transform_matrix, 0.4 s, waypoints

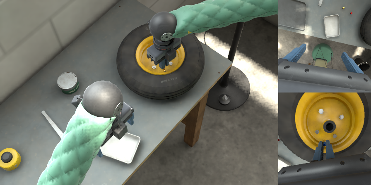R 757 -256 90, 0 0 -100, -13 -99 0, 9. L 635 91 270, 0 0 -100, 0 -100 0, 110. Camera 300 281 1190, 36 -32 -88, -74 -67 -6
right matrix: 0.991 -0.133 -0.001 0.757 -0.133 -0.991 0.003 -0.256 -0.001 -0.003 -1.000 0.090; gripper: 0.009
left matrix: 1.000 0.000 -0.002 0.635 0.000 -1.000 0.002 0.091 -0.002 -0.002 -1.000 0.270; gripper: 0.110

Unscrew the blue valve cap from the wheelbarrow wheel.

right matrix: 0.829 0.560 -0.005 0.757 0.560 -0.829 0.001 -0.256 -0.003 -0.004 -1.000 0.089; gripper: 0.000
left matrix: 1.000 0.000 -0.001 0.635 0.000 -1.000 0.002 0.091 -0.001 -0.002 -1.000 0.270
